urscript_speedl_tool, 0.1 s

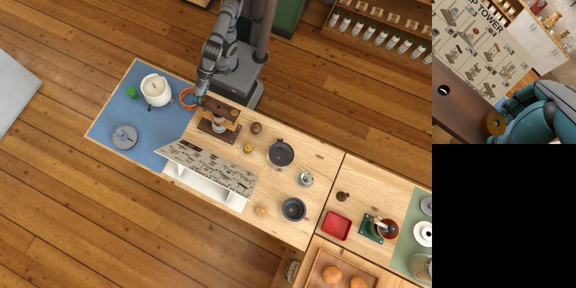R -87 1074 508, 0 100 0, -55 0 -83, 22, tips 9 21 104, 16 59 105, 4 54 105. Base. Camera 1346, -3 96 28, 100 3 0

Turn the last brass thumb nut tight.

speedl(in_tool([0.000, 0.000, 0.000, 0.00, 0.00, 0.00]), a=5)
rq_move(175)
set_thumb([-0.005, -0.011, 0.000])
set_index([0.000, 0.027, 0.003])
set_middle([0.000, 0.009, 0.002])
set_base([0.000, 0.000, 0.00])
